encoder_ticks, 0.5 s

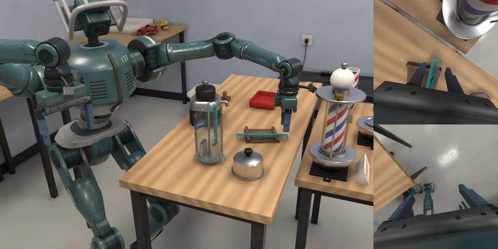R joints -19 129 35 106 -53 89 -146, 390 -310 230, 0 0 -100, 0 -100 0, 110. L joints 104 38 -117 49 -69 84 -132, 596 386 61, -1 -1 -100, 65 -76 0, 47. Torso joints 311. Base. Camera 1222 -668 644, -66 61 -43, 69 72 -4
1827,3510,2445,3255,1448,3059,388,110,3227,2482,715,2608,1261,3003,544,47,311,0,0,2048

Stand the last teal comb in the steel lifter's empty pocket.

1827,3510,2445,3255,1448,3060,388,110,3179,2483,717,2610,1252,2956,545,44,311,0,0,2048
